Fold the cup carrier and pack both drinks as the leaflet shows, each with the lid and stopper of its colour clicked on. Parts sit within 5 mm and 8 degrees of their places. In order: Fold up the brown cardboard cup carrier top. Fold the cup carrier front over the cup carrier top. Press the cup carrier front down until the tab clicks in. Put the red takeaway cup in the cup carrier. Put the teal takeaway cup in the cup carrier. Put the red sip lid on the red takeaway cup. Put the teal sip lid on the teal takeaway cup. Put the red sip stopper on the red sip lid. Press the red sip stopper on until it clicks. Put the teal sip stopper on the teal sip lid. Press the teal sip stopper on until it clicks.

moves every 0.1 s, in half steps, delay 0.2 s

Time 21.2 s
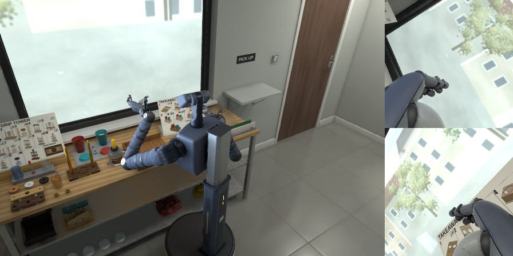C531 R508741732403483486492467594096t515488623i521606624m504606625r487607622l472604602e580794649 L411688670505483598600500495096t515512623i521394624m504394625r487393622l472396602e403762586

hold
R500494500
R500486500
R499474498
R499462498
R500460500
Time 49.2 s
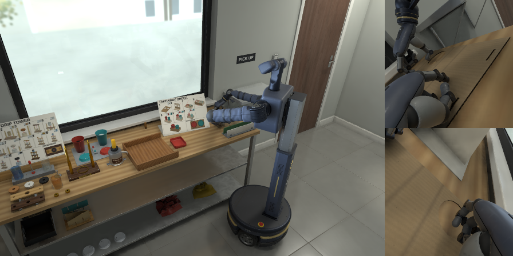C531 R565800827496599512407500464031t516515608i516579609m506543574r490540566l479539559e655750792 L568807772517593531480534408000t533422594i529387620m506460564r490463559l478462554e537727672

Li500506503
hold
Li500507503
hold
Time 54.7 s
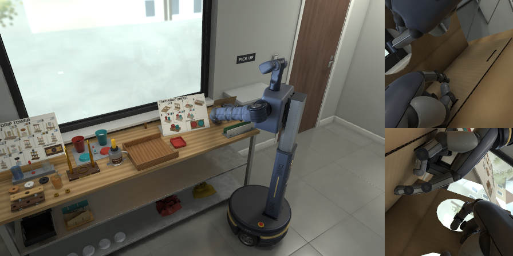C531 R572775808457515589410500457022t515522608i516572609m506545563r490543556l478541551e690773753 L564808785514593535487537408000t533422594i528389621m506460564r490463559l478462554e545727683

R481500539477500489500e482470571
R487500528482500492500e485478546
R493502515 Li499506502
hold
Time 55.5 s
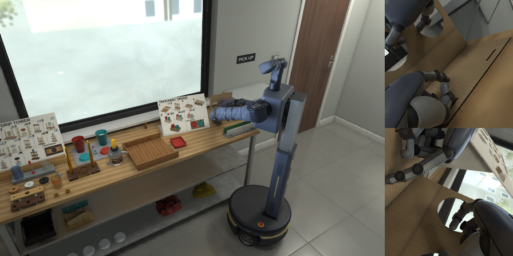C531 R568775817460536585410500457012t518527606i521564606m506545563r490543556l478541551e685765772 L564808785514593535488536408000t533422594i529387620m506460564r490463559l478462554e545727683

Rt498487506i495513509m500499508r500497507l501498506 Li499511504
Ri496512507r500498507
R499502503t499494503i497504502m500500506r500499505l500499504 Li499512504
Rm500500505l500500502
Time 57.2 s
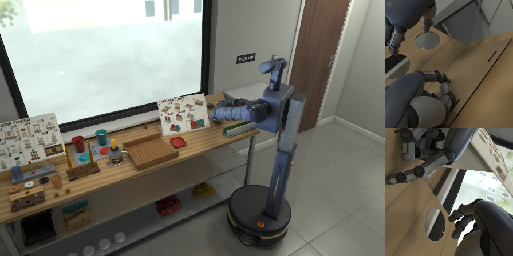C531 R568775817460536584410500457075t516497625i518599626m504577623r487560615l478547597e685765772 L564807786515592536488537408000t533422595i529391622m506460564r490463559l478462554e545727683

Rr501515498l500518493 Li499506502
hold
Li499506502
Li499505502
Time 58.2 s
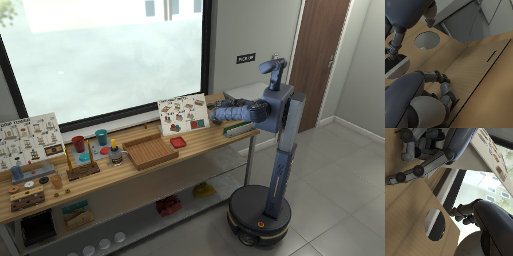C531 R568775817460536584410500457096t515488623i521606624m504606626r487606622l472604602e686765773 L564807786515592535488537408000t533422595i528390622m506460564r490463559l478462554e545727683

Re506452551
Re503450548 Li500505501
Re500450545 Li499506502
Re497450542 Li499505502
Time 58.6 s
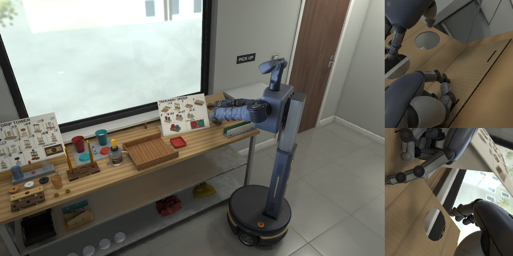C531 R568775817460536584410500457096t515488623i521606624m504606626r487606622l472604602e688755784 L564807786515592535488537408000t533422595i529391621m506460564r490463559l478462554e545727683

Re494448541 Li499507502
Re491448538 Li499506502
Re489452534
Li499507503
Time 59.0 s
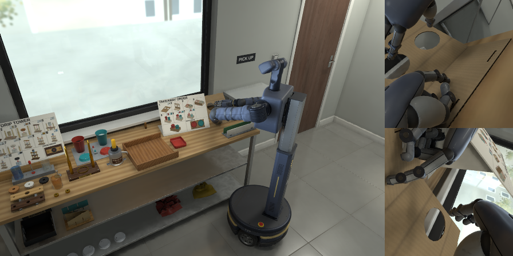C531 R568775817460536584410500457096t515488623i521606624m504606626r487606622l472604602e687744793 L564807786515592535488537408000t533422595i529390621m506460564r490463559l478462554e545727683

L499504498i499507503
R500500500 Li499506503
hold
hold
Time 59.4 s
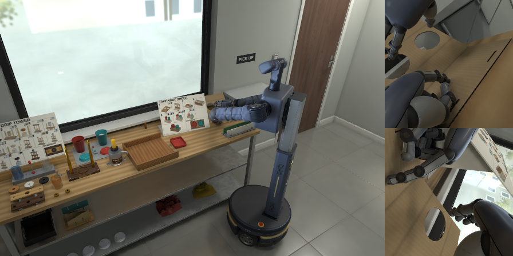C531 R568775817460536584410500457096t515488623i521606624m504606626r487606622l472604602e686738797 L564807786515592535488537408000t533422595i529391622m506460564r490463559l478462554e545727683

Li500504501
hold
hold
Li499505501
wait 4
Li500506502
hold
hold
hold
R500492500496504501500t500510501i500496501m500496499r500496500l500497502 L499506498
R500484500492510501500t500517501i500488501m500489499r500489500l500492505 L499508498i499506503
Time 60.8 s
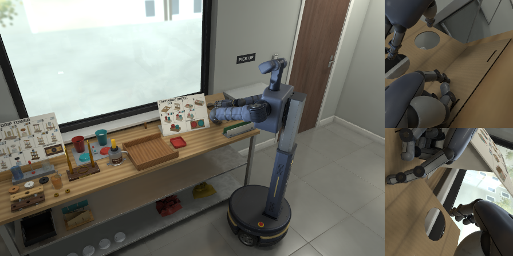C531 R568775817460536584410500457096t515488623i521606624m504606626r487606622l472604602e686738797 L564807786515592535488537408000t533422595i529390621m506460564r490463559l478462554e545727683

R500470500484516504500t500516501i500487501m500488500r500489500 L499510498
R503462501479522506500t500514501i500488500m500487501r500489500l500492504 L500512500i499506503
R503456501476526505500t500514501i500489500m500487501r500489500l500493503 L500514500
R503454501474528505500t500513500i500489500m500488500r500489500l501492503 L500514500e505506502
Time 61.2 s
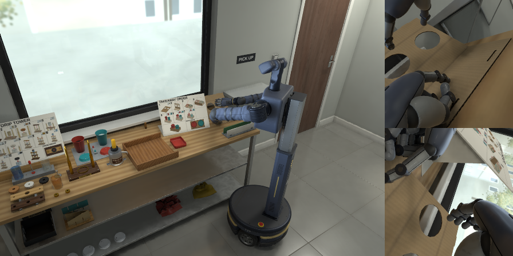C531 R568770817467543584406494466074t515504624i521593626m504595625r487596622l472597606e685738798 L564808786515592536488538408000t533422595i529389621m506460564r490463559l478462554e545727683

R501454504474528505500t500505500i500489500m500488500r500489500l501489502
R500456506474528505500t500502500i500490500m500493500r500489500l500488501 Li498507502
R500460513474528505500t500502500i500495500m500495500r500495500l500490499
R502468523474530505500i500497500m500496500r500495500l500498499
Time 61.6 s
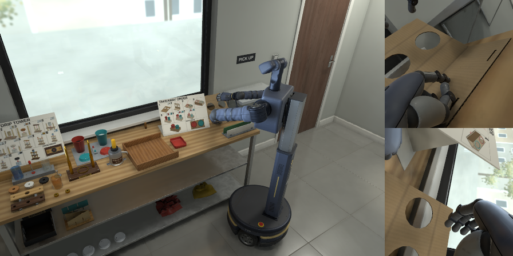C531 R569761817482557580402485488048t515516625i521579626m504579626r487582622l473585610e681737799 L564808786515592537488539409000t533422594i529389621m506460564r490463559l478462554e545729682

R503480535474530505500t500499500m500499500l500498500
R502488544474528505500t500506499i500495499m500497499e477494507 Li498508502
R499490549474528505500t500501500i500499500m500499500l500498500
R500492551474528505500m500499500 Lt500501501i498508503
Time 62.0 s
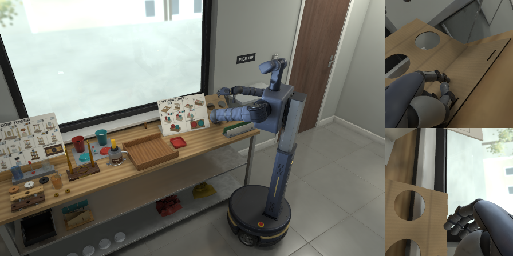C531 R571755822495572570403481513043t515517625i521575626m504576626r487576622l473578609e675738800 L564808786515592537488538409000t533421594i529389621m506460564r490463559l478462554e545729682

R502494551475528507500 Li498508503
R502494551475528507500 Li498509503
R502492551474528505500 Li498508503
R502492551474528505500 Lt500502501i498508503
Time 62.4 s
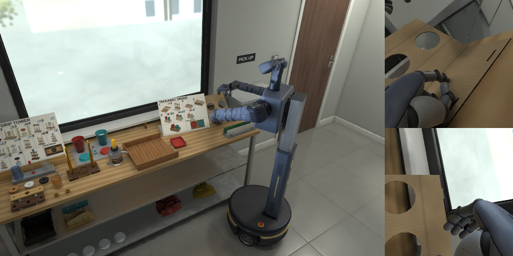C531 R572754832505584554409482537040t515519625i521574626m504574625r487575622l473577609e670737801 L564808786515592537488538408000t533421594i529389621m506460564r490463559l478462554e545729682

R499494549474528505500 Li498508503
R500494551474528505500 Li498509503
R496498551475528507500
R490500548477528507500
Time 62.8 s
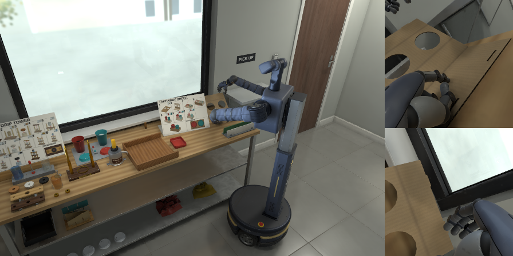C531 R572752841511593535420488558040t515519625i521574626m504574625r487575622l473577609e663736802 L564808786515592537488539409000t533422594i529390621m506460564r490463559l478462554e545729682

R483504547476528505500 Lt500501502
R479506546474528505500
R480514544474528505500 L499514498
R485520540477528507500
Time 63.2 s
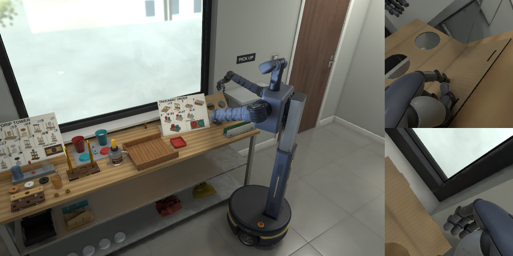C531 R570752851512598513435497576040t515519625i521574626m504574625r487575622l473577609e653735802 L564808786515592537488539409000t533422594i529390621m506460564r490463559l478462554e545729682

R489528532479526506500 Lt501501502
R490538525481522505500t500505500i500495500m500495500r500495499l500496500
R495546510486516503500t500506500i500494500r500494499l500495500
R500546500492510501500i500494500m500495500r500494500l500495500
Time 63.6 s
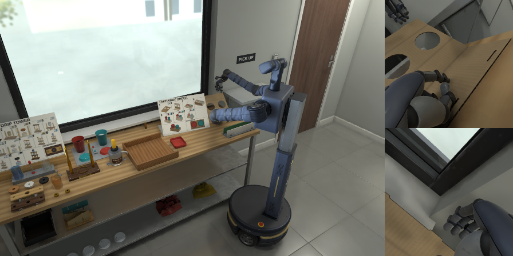C531 R567757857508599493451510586040t515519625i521574626m504574625r487575622l473577609e642731801 L564808786515592537488539409000t533422595i529390621m506460564r490463559l478462554e545729682

R505542496t500504499i500497499m500499499r500496500l500496500 Li498509504
R504532494t501514497i500493498m500496499l500497500 Lt500502501
R503520497t500504499i500497500m500499500
R500508500t501509497i500494499m500497499
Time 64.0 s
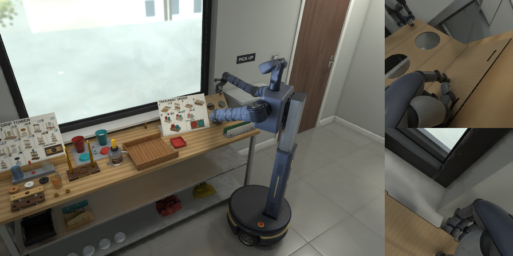C531 R567766857506599487456514589027t515526624i521567625m504569625r487568622l472571609e640733799 L564808786515592537488539409000t533422595i529389621m506460564r490463559l478462554e545729682

R499504503t499494501i500503501m500500501 Li498510503
hold
Rm500500501 Lt499501501
Li498509502
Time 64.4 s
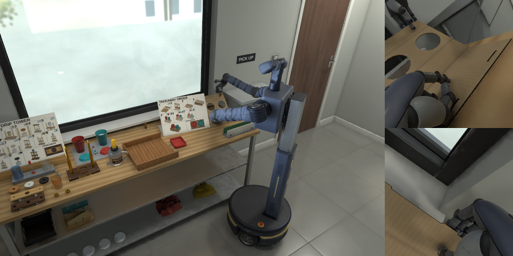C531 R567768857506599487456514589019t516531623i521564625m504567625r487568621l472570609e641735799 L564808786515592537488539409000t533423595i529390622m506460564r490463559l478462554e545729682

Lt499500501
Li498508502
R497504503
L499514498t500501501i498509503
R497504503
hold
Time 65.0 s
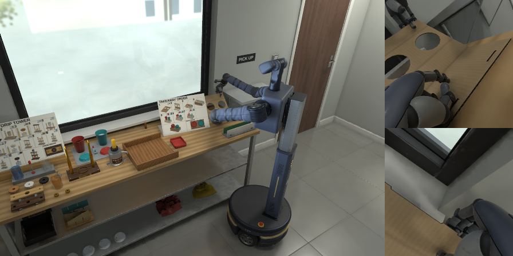C531 R567768857506599487456514589024t515527624i521567625m504567626r487568621l472570609e641735799 L564808786515592537488539409000t532422595i528390621m506460564r490463559l478462554e545729682

hold
hold
Rt500504501i500495500m500494500r500495500l500495500
Li499510503
Rt500505500i500495500m500494500r500495500l500495500
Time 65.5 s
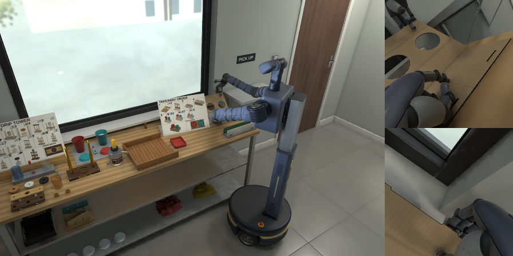C531 R567768857506599487456514589024t515527624i521566625m504567626r487567621l472569609e641735799 L564808786515592537488539409000t532422594i528390621m506460564r490463559l478462554e545729682

Rt500506500i500495500m500494500r500495500l500495500
Rt500506500i500495500m500494500r500495500l500495500
Rt500500499i500495500m500494500r500495500l501500500 Li499510504
Rt500499499i500494500m500494499r500495500
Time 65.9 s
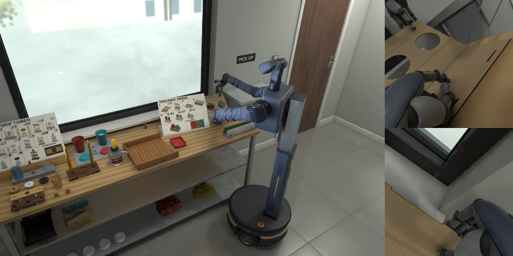C531 R567768857506599487456514589012t515532625i521560626m504558626r487561622l472563609e641735799 L564808786515592537488539409000t533422594i529390621m506460564r490463559l478462554e545729682

Rt500505499i500499500m500499500r500493500l500498500
Rt502523493i499492496m500497497r500494500l500499500 Li498510503
Rt505539483i499483492m500493496l500498499 Li498509503
Rt507546473i498477488m501490494r501493497l501496499
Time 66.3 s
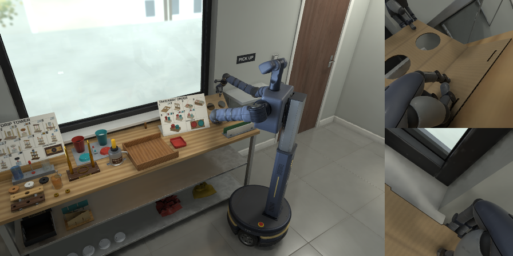C531 R567768857506599487456514589008t515532625i521557626m504553625r487554622l472563610e641735799 L564808786515592537488539409000t533422595i529390622m506460564r490463559l478462554e545729682

Rt506542475i498481490m501489494r502490495 Li498510503
R499500503505500502500i497482491m501489494 Li498510503
R500500500513500506500
R503504497521502511500l500497499
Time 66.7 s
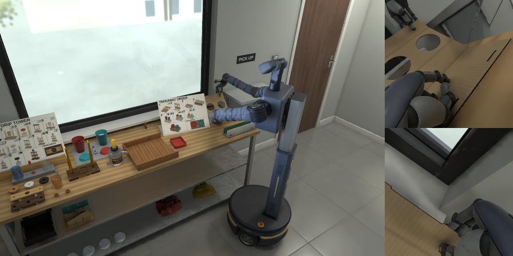C531 R567768856507599487456515589000t515538623i522552624m505552624r487553622l473561609e641735799 L564808786515592537488539409000t532422594i529390621m506460564r490463559l478462554e545729682

R504506494530502517500t506540476m499489494
R505508492536502516500
R505512492536502516500e562532489
R505516492537502518500
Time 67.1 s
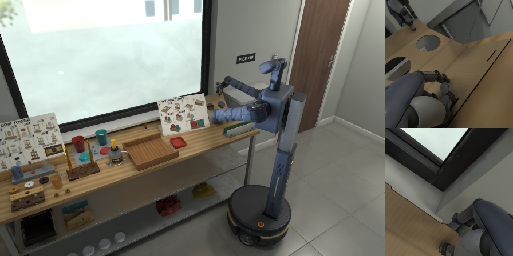C531 R568768856497600504455495589000t515539623i521552624m505552624r487553622l472561609e649740798 L564808786515592537488539409000t532422594i529390621m506460564r490463559l478462554e545729682

R505518492537502518500
R505520492537502518500
R503522490537502518500t506539477r502490495l502497500 Lt501501501
R503524490535502519500 Li499511503
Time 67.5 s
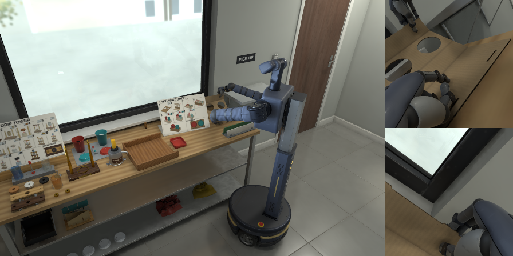C531 R568770855485594530458466584000t515539623i521552624m505552624r487553622l472561609e661747795 L564808786515592537488539409000t532422594i529390621m506460564r490463559l478462554e546729682

R503526490535502519500
R503528490536502516500
R505530490536502516500
R505532492535502519500
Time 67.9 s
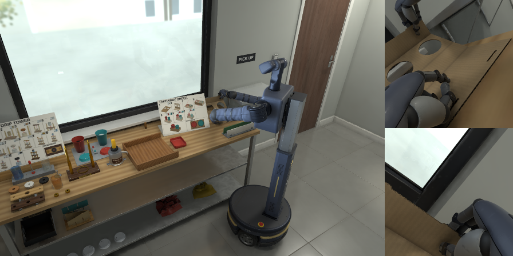C531 R569773854474580553464440572000t515539623i521552624m505552624r488553622l473560609e668754789 L564808786515592537488539409000t533422594i529390621m506460564r490463559l478462554e546729682

R504534492535500519500e503538456 Lt500501501
R504534492535500519500e497532463
R503534490535502519500m500488493r501490494l500497499e489526470 Li498511503
R505520485527502515500e494518479 Lt499501501
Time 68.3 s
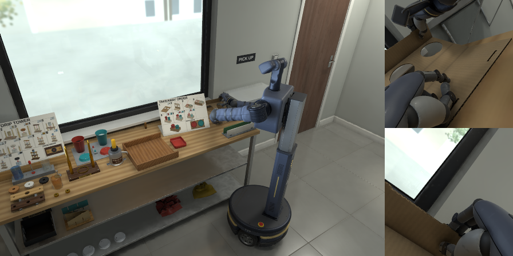C531 R570777853464560572473420553000t515540623i521552624m505552624r488553622l474560609e670762780 L564808786515592537488539409000t533422594i529390621m506460564r490463559l478462554e546729682

R510496475516500509500e510510486
R515472467
R519456459498500501500 Li498511504
R523454448493502498500t506538478i499484492r501492496l499500500
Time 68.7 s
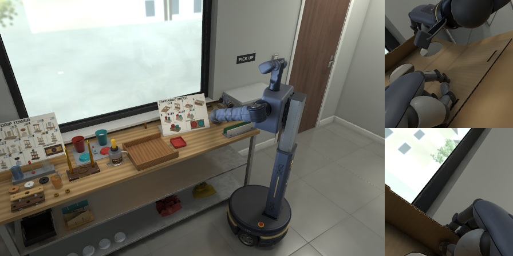C531 R571777849460543581480410538000t515540623i521552624m501552624r488552621l473557608e670766776 L564808786515592537488539409000t533422594i529391621m506460564r490463559l478462554e545729682

R527462441492502496500 Li498511504
R530474437492500496500
R532484437490500497500e541500485 Li498511503
R533496434490502497500e540500481
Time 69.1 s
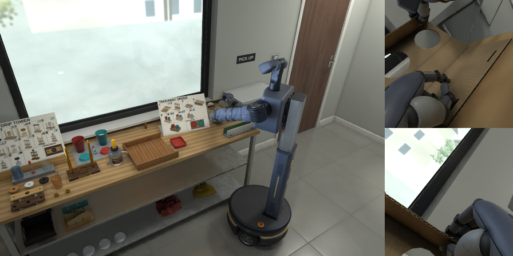C531 R577766838461546580479411541000t514540623i518551623m502552623r488551620l473557608e679766773 L564808786515592537488539409000t532422594i529390621m506460564r490463559l478462554e545729682

R533512430488502496500e540504474
R536530431486500497500t507539475i502480490m504488495r501497499
R535548434485500495500
R529556442483500494500 Lt501501501
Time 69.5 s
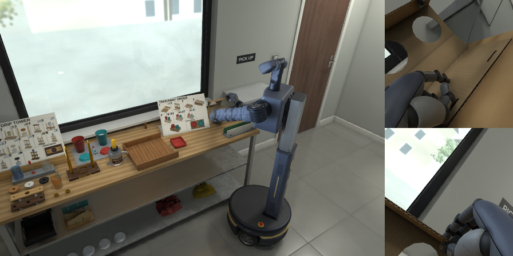C531 R583761823462549578478413543000t514542623i518555624m501557625r487554621l472557608e687766770 L564808786515592537488539409000t532422594i529390621m506460564r490463559l478462554e546729682

R522542456485500495500
R510516481t502521490i500489495m500493497r500497499
R492486514t500501500i500501500m499501500r500501500
R481466539t500499500i500502500m499503500r500502500l500502500e477492530
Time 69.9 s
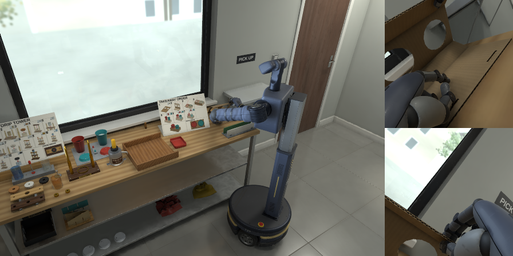C531 R590768812463555575475417549000t516542623i520555624m505555625r488554621l472557608e694767763 L564808786515592537488539409000t533422594i529390621m506460564r490463559l478462554e546729682

R475464552498502501500t500498499i499504500m500504500r500503500l500503500e472490538
R478470544t500501499i499500500m500501500r500501500l500501500
R488480524t500499499i500501500m500501500r500501500l500502500
R500484500t499489501i500510501m500509500r500510500l500510501 Li498510504
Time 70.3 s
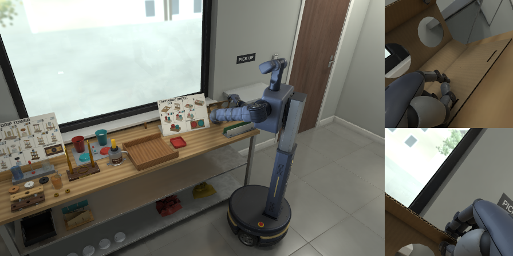C531 R586762820464556575476417550003t516540623i519558624m505559625r488557622l472559608e691766768 L564808786515592537488539409000t533422595i529390621m506460564r490463559l478462554e545729682

R511478479t499479502i501519501m500515500r500519500l499515501 Lt499501500
R516476468t499472502i501526501m500521500r500524500l499522501
R514478469t500470501i501527500m500522500r500526500l499522500 Li498510503
R509484479t500471500i501527499m500526500r500520501l499525495 Lt500500501
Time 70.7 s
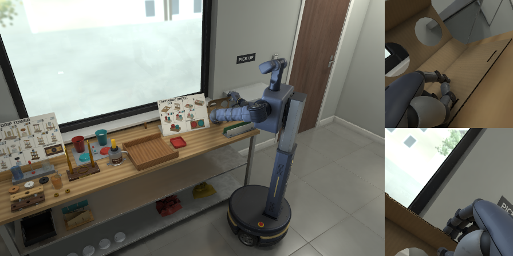C531 R587757818464556574475417551029t515526624i519571626m505570625r488571622l472571609e690765770 L564808786515592537488539409000t533422594i529390622m506460564r490463559l478462554e545729682

R504494492t500477499i501519499m500526500r500520500l501519494
R500500500t500485498r500513499l502511495
Ri501505499r500511499l501508496
Rr500506499
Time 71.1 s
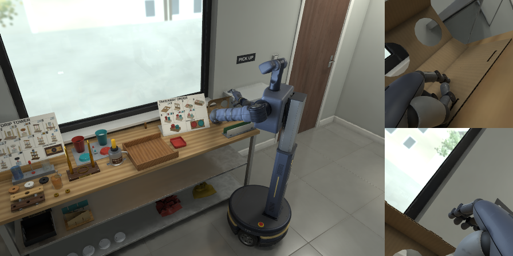C531 R588754814464556574475417550095t515492624i521603625m504601626r488598623l472599605e691766768 L564808786515592537488539409000t533422594i529390621m506460564r490463559l478462554e545729682

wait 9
Li498510503
hold
hold
Li498511502
hold
hold
Li498510503
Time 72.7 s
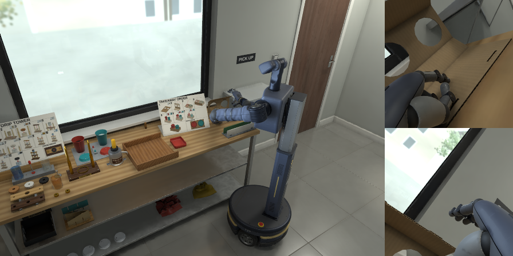C531 R588754814464556574476417551096t515488623i521605624m504606626r488607621l472604603e691766768 L564808786515592537488539409000t533422594i529390621m506460564r490463559l478462554e545729682

Li498509503
hold
hold
Li498510504
hold
Lt500501502i498511504
hold
hold
Lt500501501i498511504
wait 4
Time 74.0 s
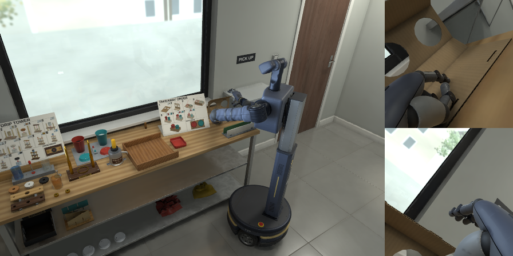C531 R588754814464556574476417550096t515488623i521605624m504606626r488607621l472604603e691766768 L564808786515592537488539409000t533422595i529390622m506460564r490463559l478462554e545729682

Lt500501500
Li499511503
hold
hold
hold
hold
Li498511503
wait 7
Li498511504
hold
hold
hold
hold
Li497511503
hold
Lt500500501
hold
hold
hold
hold
hold
hold
Li498511503
hold
R501496502498498501500 L499512498
R505480502495496498500 L499508498
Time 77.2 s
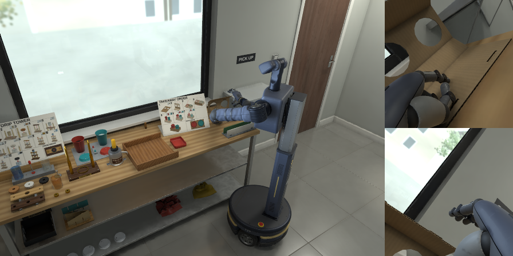C531 R588754814464556574476417551096t515488623i521605624m504606626r488607621l472604603e691766768 L564808786515592537488539409000t533422595i528390621m506460564r490463559l478462554e545729682

R505460507488492496500e504476535 L499502498t500501500i499510504
R497440514481488494500e493464556 L499494498i499510504
R479432525474484493500e474456567 L497484499t500500499
R452440537471482492500e446456572 L497478499i499509502
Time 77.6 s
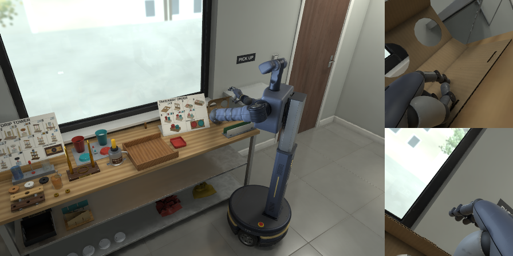C531 R589748814461562569472421555096t515488623i521605624m504606626r488607621l472604603e692763772 L564807786515592536488538408000t533422595i528392622m506460564r490463559l478462554e545728682

R428458548471482492500e429460567 L498470494i500503500
R417480559469482492500e425464556 L498462484i501495498
R416498566469482492500 L492454469498500501500i501490497
R417514570469480492500 L489446453i501491497
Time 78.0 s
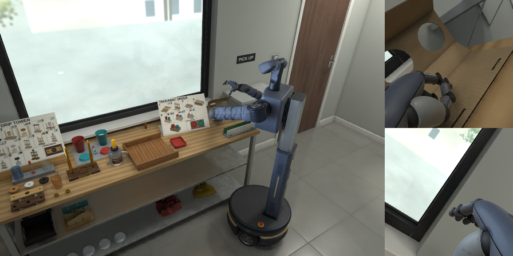C531 R577737823458577549459436565096t515488623i521605624m504606626r488607621l472604603e682754787 L564802785514593535488536408000t533422594i527401624m506460564r490463559l478462554e543725681

R423532567470480494500 L487438447498500501500
R437552560470482494500 L483434455
R454570547470484494500 L479434474497500499500
R473584530474486495500 L471434498496500500500
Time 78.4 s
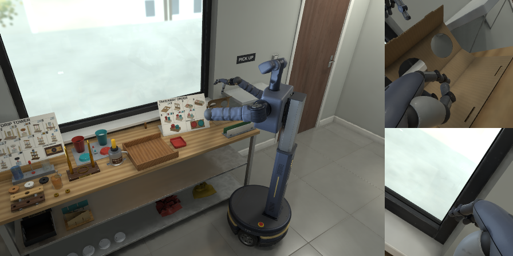C531 R560742837458588524446455571096t515488623i521605624m504606626r488607621l472604603e667747795 L561789775513593534488535407000t533422594i529391621m506460564r490463559l478462554e533720669

R490590514483490496500 L465432522
R503590501490494497500 L461430534496500500500e537354571
R507580491 L461428538
R506566487 L471426541496500501500e560398563
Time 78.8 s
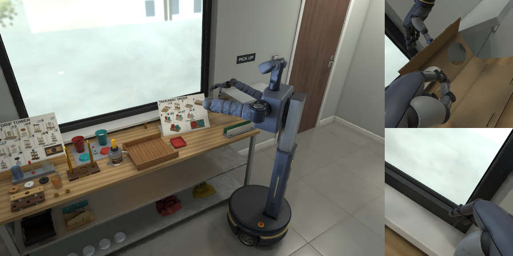C531 R555759842461592505438469572096t515488623i521605624m504606626r488607621l472604603e662747795 L554775776513594532488534407000t533422594i529390621m506460564r490463559l478462554e531701670

R505552490500500500500 L483432545e555434550
R502532493 L497442548e551458545
R500516496 L504460552498500501500e547482544
R502506499 L507482553e540506543
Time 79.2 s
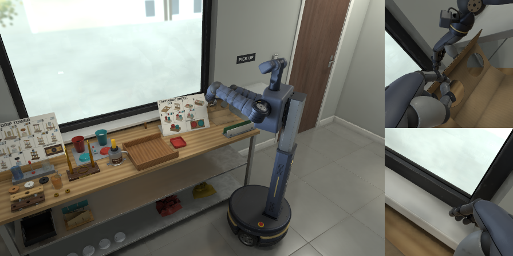C531 R557772839461592504437470572096t515488623i521605624m504606626r488607621l472604603e664751792 L549760786513594530488532406000t533422594i529390621m506460564r490463559l478462554e543678684

L507500553e532526539
R500500500 L506510551e527540539
L502514546e525544533
L503512535e520538525
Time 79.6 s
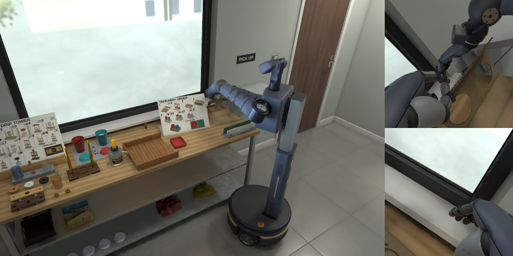C531 R557773839461592504437470572096t515488623i521605624m504606626r488607621l472604603e665752791 L550756797513595529487530406000t533422594i529390621m506460564r490463559l478462554e552678693

L502508523e511526513
hold
L501500502
hold
